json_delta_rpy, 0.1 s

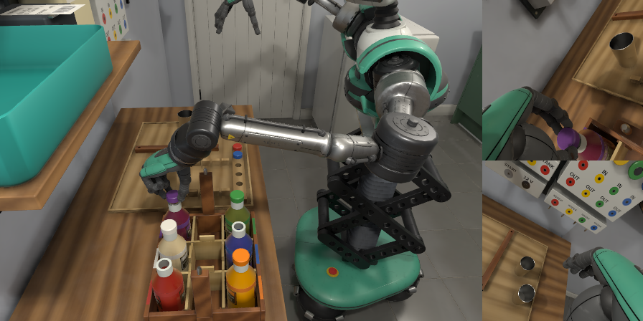R 484 -3 371, 0 0 -100, 100 0 0, 96, tips 15 -12 123, 21 106 124, 4 106 125, -13 107 122, -28 104 102. L 527 533 181, -1 0 -100, -96 30 1, 21, tips 16 -29 124, 24 -64 126, 7 -65 125, -10 -43 55, -22 -42 51. Base. Camera 299 1026 641, 14 -80 -58, -99 -17 0

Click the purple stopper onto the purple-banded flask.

{"left": {"position": {"x": -0.2, "y": 1.0, "z": -3.0}, "grip": 0.06, "thumb": {"thumb_x": 0.1, "thumb_y": -2.0, "thumb_z": -2.0}, "index": {"index_x": -0.2, "index_y": 1.0, "index_z": -1.0}, "middle": {"middle_x": 0.0, "middle_y": 1.1, "middle_z": -1.0}}}
